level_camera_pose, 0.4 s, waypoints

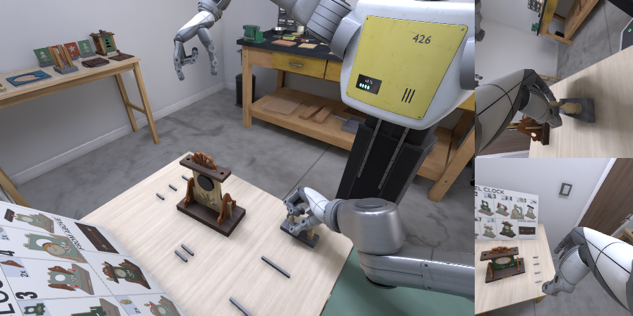R -112 213 652, 12 95 -30, -95 2 -32, 49, tips 11 6 134, 16 95 136, 7 47 80, -11 44 71. L 119 507 387, -59 80 11, -1 13 -99, 1, tips 18 -38 121, 19 -63 123, 7 -47 74, -11 -43 66. Base. Camera 539, -1 61 79, 100 2 0
R472553413512595470405502468049t500500500i500500500m500500500r500500500 L530627347441580511499513401001t500500500i500500500m500500500r500500500 B500500500

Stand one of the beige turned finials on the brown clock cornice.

R472553413512595470405502468048 L526615349442581510500513401000t502480492i503518489m500500495r500499496
